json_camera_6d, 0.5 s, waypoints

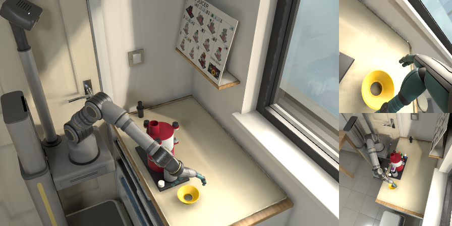R 77 294 1360, 0 78 63, 99 -6 8, 81, tips 13 -24 96, 18 102 96, 3 103 97. Base. Camera 1177, 0 -78 -62
{"arm": {"position": [0.077, 0.294, 1.360], "rotation": [-0.104, -0.622, 0.776, 0.995, -0.064, 0.083], "gripper": 0.081, "thumb": [0.013, -0.024, 0.096], "index": [0.018, 0.102, 0.096], "middle": [0.003, 0.103, 0.097]}, "base": [0.000, 0.000, 0.000]}

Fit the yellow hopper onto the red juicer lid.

{"arm": {"position": [0.078, 0.347, 1.394], "rotation": [-0.105, -0.621, 0.777, 0.994, -0.065, 0.082], "gripper": 0.081, "thumb": [0.013, -0.024, 0.095], "index": [0.018, 0.103, 0.097], "middle": [0.003, 0.103, 0.097]}, "base": [0.000, 0.000, 0.000]}
